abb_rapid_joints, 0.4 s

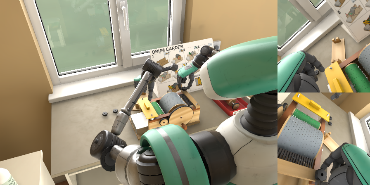R joints 75 34 -66 59 99 -72 -57, 604 -161 988, 1 -2 -100, 25 97 -1, 13, tips 14 27 124, 15 65 125, 7 45 70, -10 42 62, -22 41 55. L joints 56 22 -45 102 26 -99 46, 543 72 1053, -1 3 -100, -100 -1 1, 35, tips 15 -12 124, 15 -81 125, 7 -43 74, -10 -41 66, -21 -39 60. Torso joints 320. Base. Camera -215 331 1655, 77 -22 -59, -31 -95 -5
T_ROB_R: MoveAbsJ [75.0,33.5,-66.0,59.5,99.4,-71.8,-57.4], vmax, fine, tool0;
T_ROB_R: g_MoveTo 12.6;
T_ROB_R: Set_thumb [14.0,27.1,124.5];
T_ROB_R: Set_index [15.0,64.6,125.5];
T_ROB_R: Set_middle [6.6,44.9,69.8];
T_ROB_R: Set_ring [-10.0,41.8,61.8];
T_ROB_R: Set_little [-21.8,41.2,55.3];
T_ROB_L: MoveAbsJ [56.5,21.7,-44.7,102.1,26.4,-99.5,45.8], vmax, fine, tool0;
T_ROB_L: g_MoveTo 34.8;
T_ROB_L: Set_thumb [14.7,-12.1,124.2];
T_ROB_L: Set_index [14.6,-80.7,125.2];
T_ROB_L: Set_middle [6.7,-43.1,74.3];
T_ROB_L: Set_ring [-9.9,-40.5,66.2];
T_ROB_L: Set_little [-21.0,-38.7,59.7];
Set_torso [319.8];
Set_base [0.0,0.0,0.0];

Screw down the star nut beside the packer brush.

T_ROB_R: MoveAbsJ [75.0,33.6,-66.0,59.6,99.4,-71.8,-57.3], vmax, fine, tool0;
T_ROB_R: g_MoveTo 19.4;
T_ROB_R: Set_thumb [8.4,23.6,124.3];
T_ROB_R: Set_index [21.2,68.5,125.4];
T_ROB_R: Set_middle [6.5,44.8,69.8];
T_ROB_R: Set_ring [-10.0,41.8,62.0];
T_ROB_R: Set_little [-21.3,41.2,54.9];
T_ROB_L: g_MoveTo 35.1;
T_ROB_L: Set_thumb [14.9,-12.5,124.3];
T_ROB_L: Set_index [14.7,-80.2,125.3];
T_ROB_L: Set_middle [6.7,-43.1,74.4];
T_ROB_L: Set_ring [-10.0,-40.7,65.5];
T_ROB_L: Set_little [-20.7,-38.6,59.7];
